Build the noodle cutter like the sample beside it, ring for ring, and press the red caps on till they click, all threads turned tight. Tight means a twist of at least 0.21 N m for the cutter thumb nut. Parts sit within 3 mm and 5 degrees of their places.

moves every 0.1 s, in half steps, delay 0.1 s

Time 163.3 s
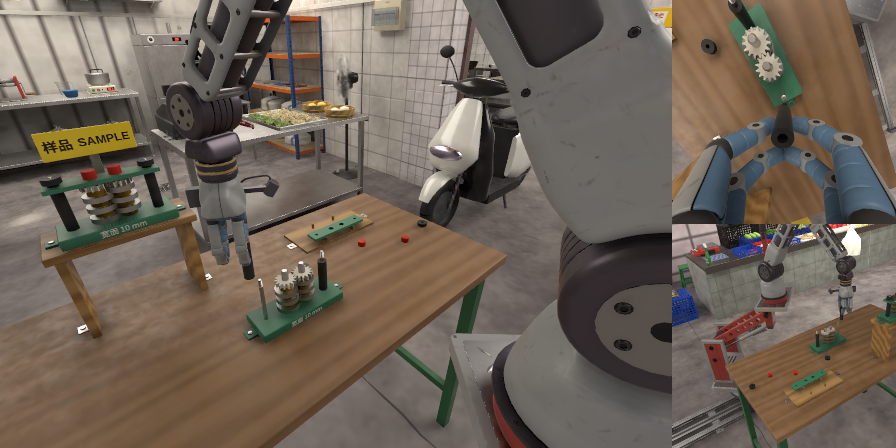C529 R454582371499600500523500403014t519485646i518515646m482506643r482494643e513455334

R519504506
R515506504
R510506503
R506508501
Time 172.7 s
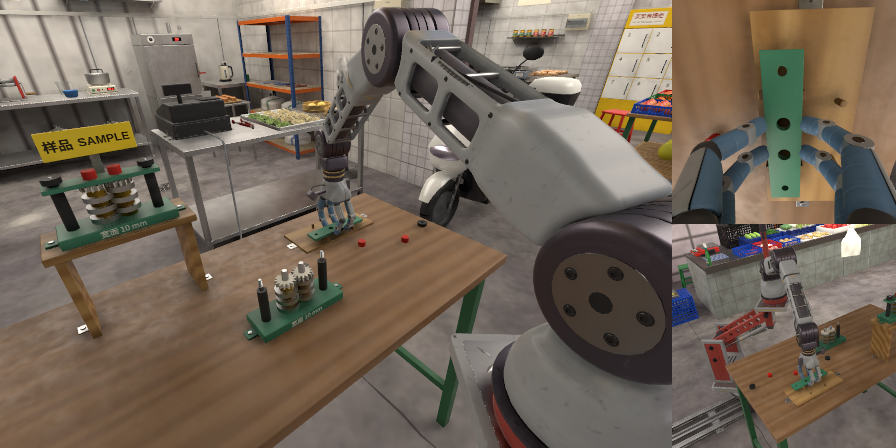C529 R498619465501600500436501577034t519475646i518525645m482525646r482475646e527503394

R488450467
R480438443
R472440424
R466450413
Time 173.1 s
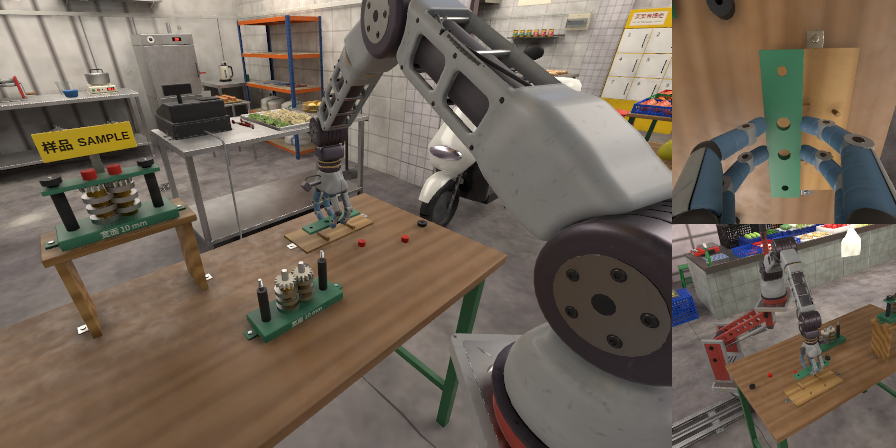C529 R495610458501600500436500576034t519475646i518525645m482525646r482475646e526492388

R466456406
R465460404
R463466403
R462470401
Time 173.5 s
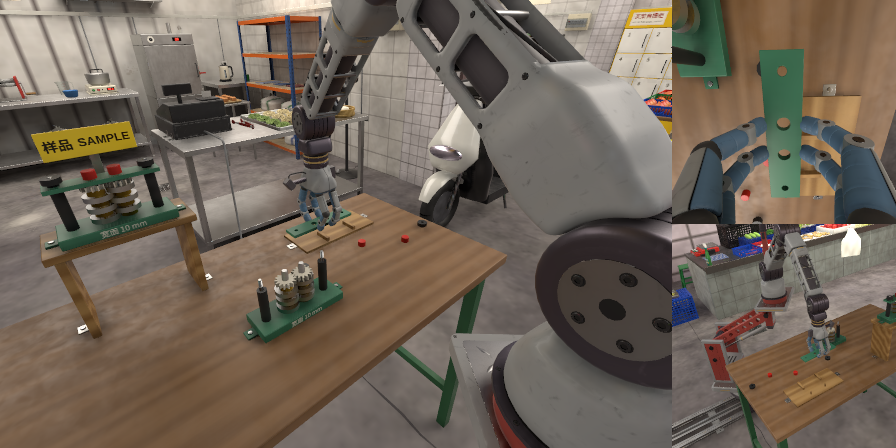C529 R487600435501600501436500577034t519475646i518525645m482525646r482475646e523477375

R464474400
R462476401
R462478401
R463480403
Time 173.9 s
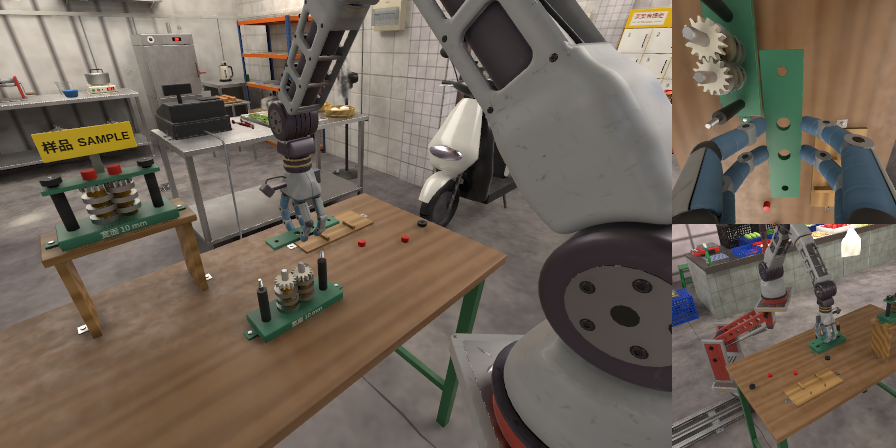C529 R478594413501600501436500577034t519475646i518525645m482525646r482475646e520467362

R468486409
R471492420
R479496444
R486498468
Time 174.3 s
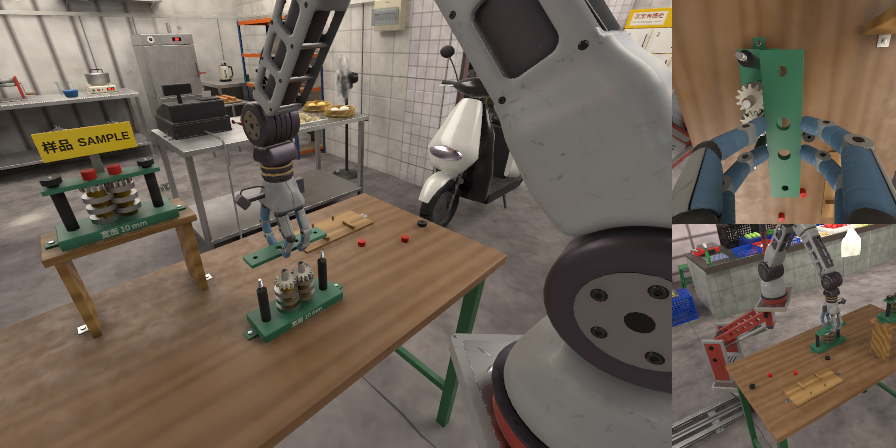C529 R472592395502600501436501576034t519475646i518525645m482525646r482475646e517461350

R494500485
hold
R500500500
hold
hold
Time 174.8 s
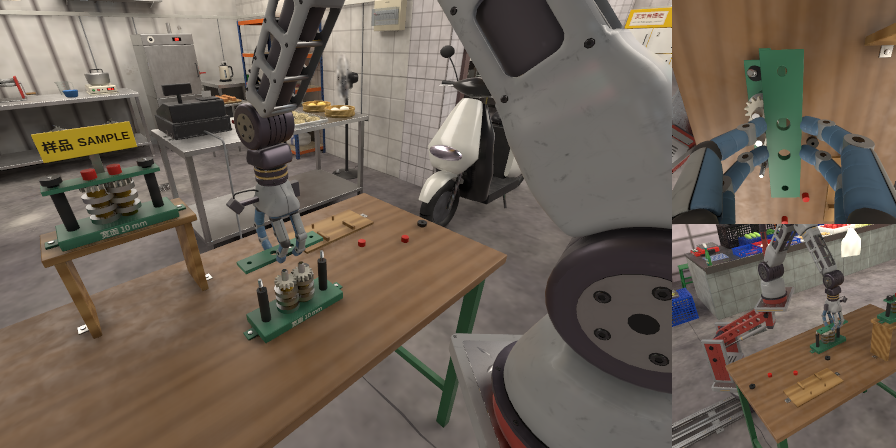C529 R471592392501600500436501577034t519475646i518525645m482525646r482475646e516460348

hold
R507500490
R516500478
R523500471
R524504472
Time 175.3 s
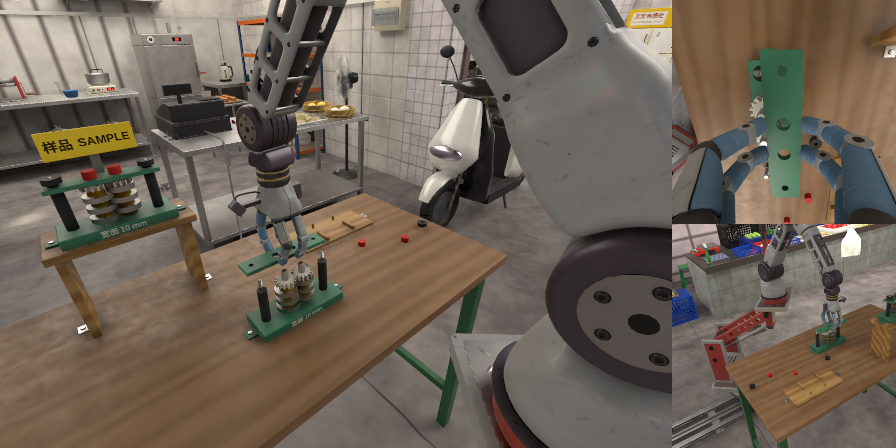C529 R472592389501600500436501577034t519475646i518525645m482525646r482475646e517459347

R517506480
R509504488
R504504495
R500508497
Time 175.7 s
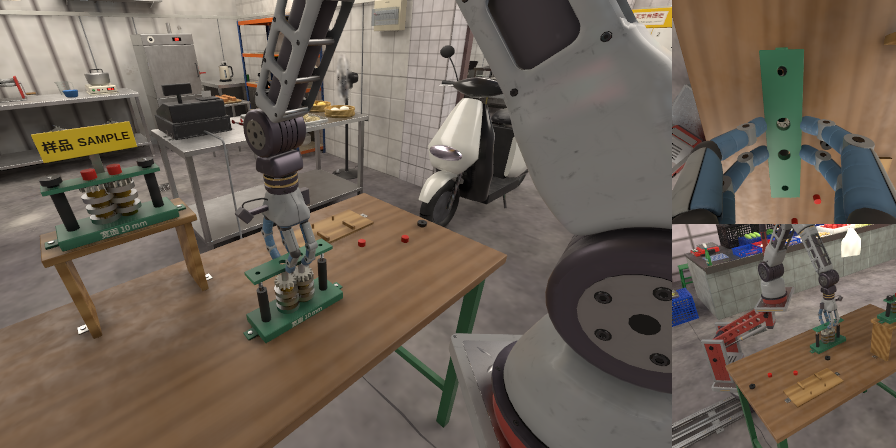C529 R476593385501600500436501577034t519475646i518525645m482525646r482475646e519457345

R500512500
R500510500
R500506500
hold
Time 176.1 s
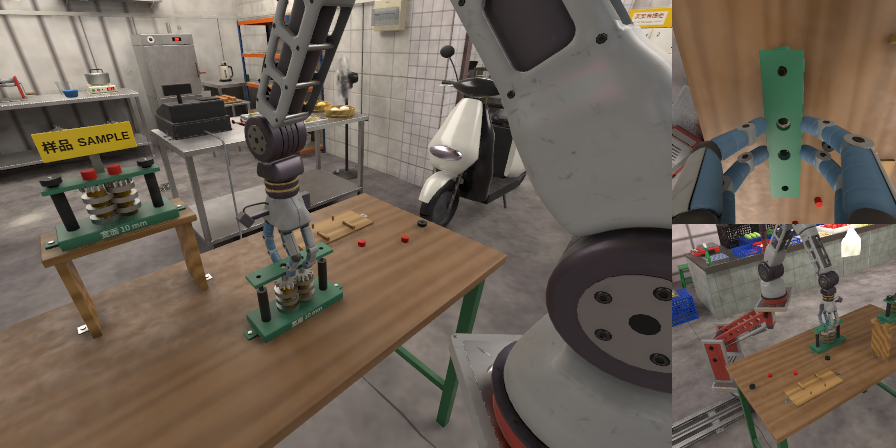C529 R476595385501600500436501577034t519475646i518525645m482525645r482475646e518458346

hold
hold
R500504500
R500508500
R500512500
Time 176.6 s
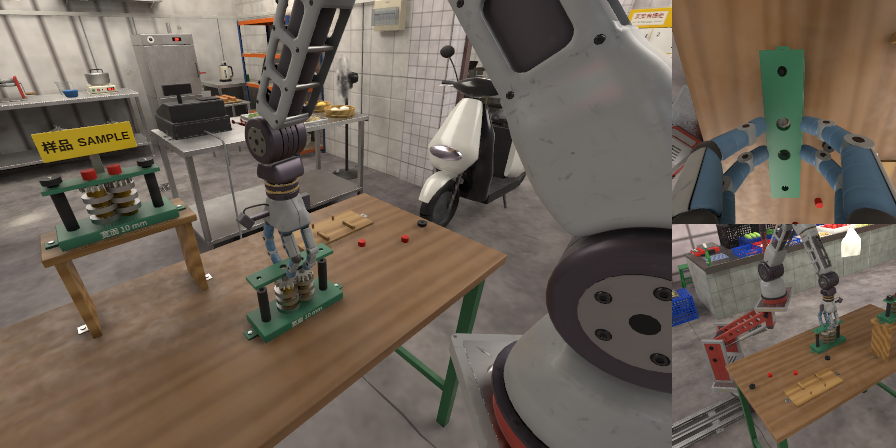C529 R476596385501600500436501577034t519475646i518525645m482525645r482475646e517458346

R500512500
R499514498
R499512498
R500512500
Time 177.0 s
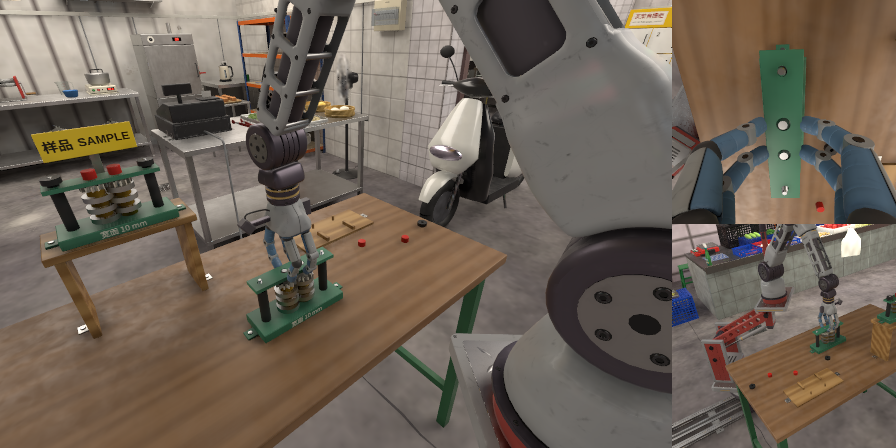C529 R476599385502600500436501577034t519475646i518525645m482525645r482475646e516460347

R500510500
hold
hold
hold
